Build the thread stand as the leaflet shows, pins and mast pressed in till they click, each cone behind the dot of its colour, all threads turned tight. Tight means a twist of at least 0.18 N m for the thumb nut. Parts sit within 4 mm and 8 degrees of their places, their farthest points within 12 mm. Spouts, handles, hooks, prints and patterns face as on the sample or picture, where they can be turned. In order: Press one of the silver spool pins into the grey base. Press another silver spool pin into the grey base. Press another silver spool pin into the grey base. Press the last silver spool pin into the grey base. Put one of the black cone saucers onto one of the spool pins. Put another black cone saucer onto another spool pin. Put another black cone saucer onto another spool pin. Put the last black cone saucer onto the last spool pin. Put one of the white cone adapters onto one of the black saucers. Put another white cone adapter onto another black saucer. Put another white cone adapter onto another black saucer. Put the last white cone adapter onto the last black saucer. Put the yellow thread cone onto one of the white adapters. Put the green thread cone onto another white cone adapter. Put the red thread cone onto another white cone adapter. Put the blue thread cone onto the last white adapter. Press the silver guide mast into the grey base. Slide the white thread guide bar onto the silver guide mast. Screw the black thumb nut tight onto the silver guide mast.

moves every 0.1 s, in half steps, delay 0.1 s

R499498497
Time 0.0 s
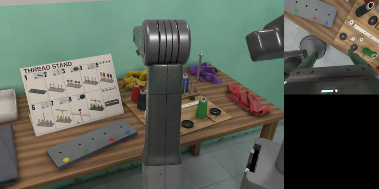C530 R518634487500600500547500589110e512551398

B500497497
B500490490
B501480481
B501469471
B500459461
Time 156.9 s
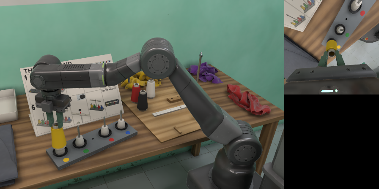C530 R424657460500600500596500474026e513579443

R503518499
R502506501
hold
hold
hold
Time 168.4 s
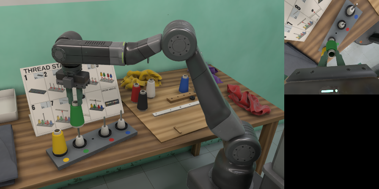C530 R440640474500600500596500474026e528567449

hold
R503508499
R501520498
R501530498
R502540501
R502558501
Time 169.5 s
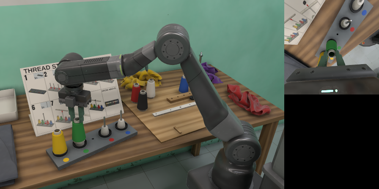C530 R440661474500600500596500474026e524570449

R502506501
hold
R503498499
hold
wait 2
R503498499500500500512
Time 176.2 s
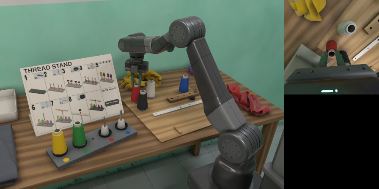C530 R495668568500600500596499474026e541574495

R503466499
R501436498
R500412496
R496398486
R490402472
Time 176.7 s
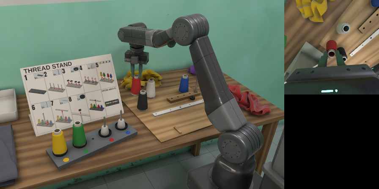C530 R495654567500600500596500474026e543571492

R480420448
R471442427
R464466412
R461482404
R459492403
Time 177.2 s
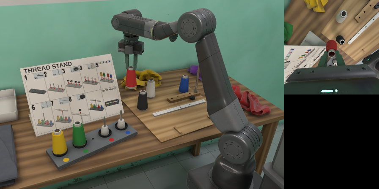C530 R489638553501600500596500474026e546564481

R461494404
R461494404
R462492402
R462494402
R462494402
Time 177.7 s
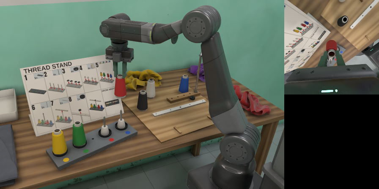C530 R477637524501600500596499474026e547559468

R461494404
R461496404
R462502407
R467510414
R478518440
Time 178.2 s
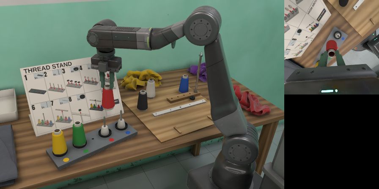C530 R466637499501600500596499474026e546557457

R489520469
R499512490
hold
R503498499
hold
R502500501
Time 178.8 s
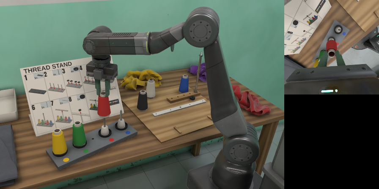C530 R464640492500600500596500474026e545558455

R502508501
R502518501
R502528501
R502540501
R503558499
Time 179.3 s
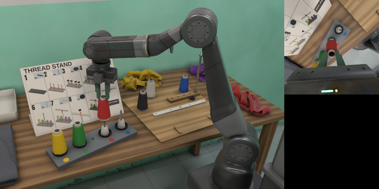C530 R463645493500600500596500474026e543558455

R503572499
R503568499
R503554499
R503534499
R503518499
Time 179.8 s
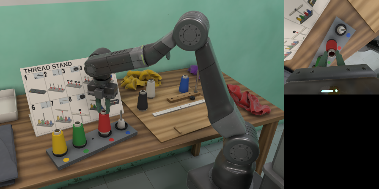C530 R463662493501600500596499474026e538561456

R503506499
R503502499
hold
hold
R503498499502500501512
hold
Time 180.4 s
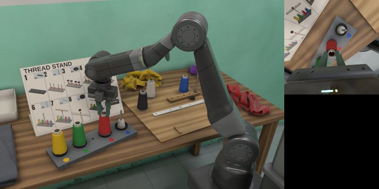C530 R463664493500600500596500474026e537562457

hold
hold
R502496501500500500504
R504484505
R512472511497498501500
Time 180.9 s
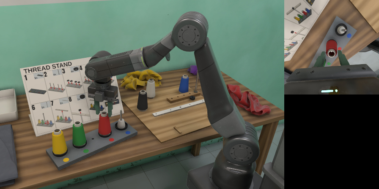C530 R464664493500600501596500474042e537562456

R536470535497494501500
R559476559497490501500
R574484574497488501500
R576490578497486501500
R576494578497486501500
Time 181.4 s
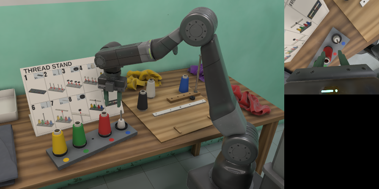C530 R474658504499600498598500480042e545559460

R576496578496486500500
R578498579496488500500
R578498579497488501500
R578498579498486499500
R576500578498486499500
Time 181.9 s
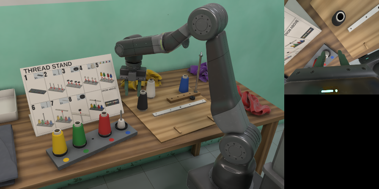C530 R494657525499600494600501492042e552557469

R576502578496486500500
R576500578496488500500
R578498579498488499500
R576498578498486499500
R577500576496486498500
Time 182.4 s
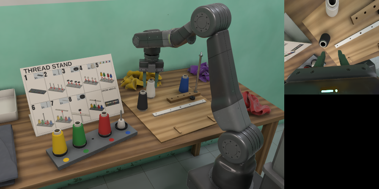C530 R514658547500600491600500505042e557559480

R577500576496486498500
R576500578498488499500
R576500578498488499500
R576500578496486498500
R576502578496486498500
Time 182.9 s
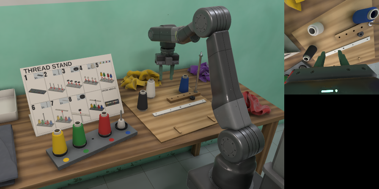C530 R535658568502599488599500517042e561564494

R576504578496486498500
R577506576498488499500
R574510574498488499500
R569514569498488499500
R550518550498492499500
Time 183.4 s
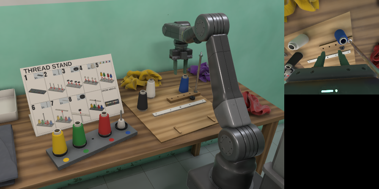C530 R555660589504599485596500529042e566574510

R529518527498494499500
R511510508
R504504502
hold
hold
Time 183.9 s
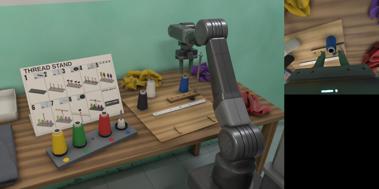C530 R562663597506598483594500534042e568580518

R499498497
hold
R499498497
R497498496
hold
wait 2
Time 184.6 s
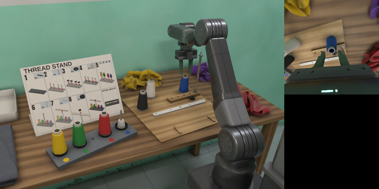C530 R562663597506598483594500534042e568580517

R501508498
R501520498
R501524498
R500518500
R501510498
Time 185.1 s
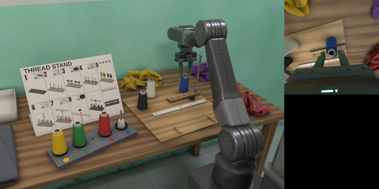C530 R562667597506598483594500534042e567581518

hold
R499498497
R498498499500500500478
hold
R501498498
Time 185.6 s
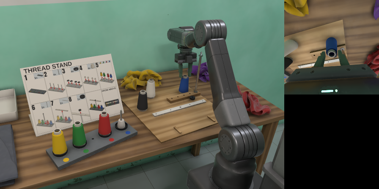C530 R562668597506598483594500534042e567582519

hold
hold
hold
R499498497502500501493
R499498497502500501504
hold
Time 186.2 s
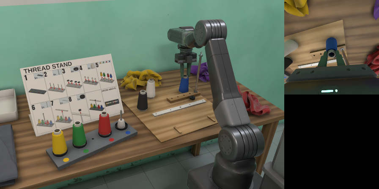C530 R562668597505599484594500534026e567581519

hold
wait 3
R501480498
R499458497
R492430489
R482408479
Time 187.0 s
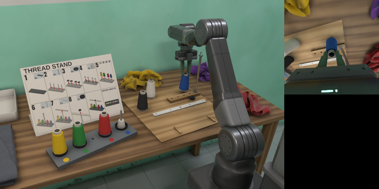C530 R562664597505599484594501534026e568580517

R466404461
R453416445
R440434431
R432448424
R428464420
